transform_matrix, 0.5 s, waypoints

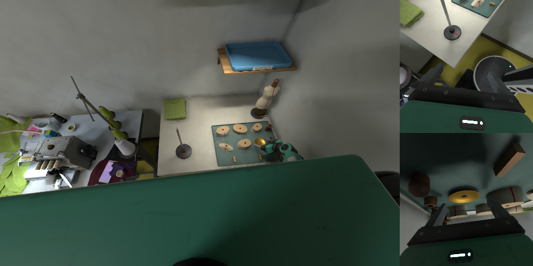R 479 -507 39, 64 22 -73, -32 95 0, 98. L 248 254 206, 39 -54 -74, -89 -42 -16, 110. Base. Camera 118 -26 915, 49 -5 -87, -12 -99 -1
right matrix: -0.698 -0.319 0.642 0.479 -0.231 0.948 0.219 -0.507 -0.678 0.005 -0.735 0.039; gripper: 0.098
left matrix: 0.226 -0.891 0.394 0.248 -0.725 -0.424 -0.542 0.254 0.650 -0.163 -0.742 0.206; gripper: 0.110
base: 0.000 0.000 0.000

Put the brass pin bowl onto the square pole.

right matrix: -0.699 -0.315 0.642 0.494 -0.229 0.949 0.216 -0.505 -0.677 0.004 -0.736 0.024
left matrix: 0.226 -0.891 0.394 0.248 -0.725 -0.424 -0.543 0.254 0.651 -0.163 -0.742 0.206
